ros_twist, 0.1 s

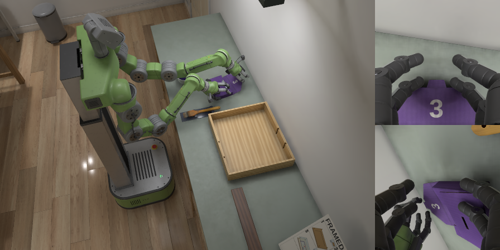R 622 -29 61, 74 9 -67, -66 31 -69, 60, tips 18 -38 147, 18 38 147, -18 38 147, -18 -38 147. L 784 81 50, 61 7 -79, 11 -99 0, 37, tips 18 27 146, 18 -26 147, -18 -27 147, -18 27 147. Base. Camera 197 -1199 1429, 10 59 -80, 97 -25 -7

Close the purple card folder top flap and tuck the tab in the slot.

right_twist: {linear: {x: 0.000, y: 0.000, z: 0.000}, angular: {x: 0.00, y: 0.00, z: 0.00}}
right_gripper: {position: 0.060}
right_thumb: {thumb_x: 0.000, thumb_y: 0.000, thumb_z: 0.000}
right_index: {index_x: 0.000, index_y: 0.001, index_z: -0.011}
right_middle: {middle_x: 0.000, middle_y: 0.000, middle_z: 0.000}
right_ring: {ring_x: 0.000, ring_y: 0.000, ring_z: 0.000}
left_twist: {linear: {x: 0.013, y: -0.001, z: -0.014}, angular: {x: 0.00, y: 0.00, z: 0.00}}
left_gripper: {position: 0.038}
left_thumb: {thumb_x: 0.000, thumb_y: 0.000, thumb_z: 0.000}
left_index: {index_x: 0.000, index_y: 0.000, index_z: 0.000}
left_middle: {middle_x: 0.000, middle_y: 0.000, middle_z: 0.000}
left_ring: {ring_x: 0.000, ring_y: 0.000, ring_z: 0.000}
cmd_vel: {linear: {x: 0.000, y: 0.000}, angular: {z: 0.00}}
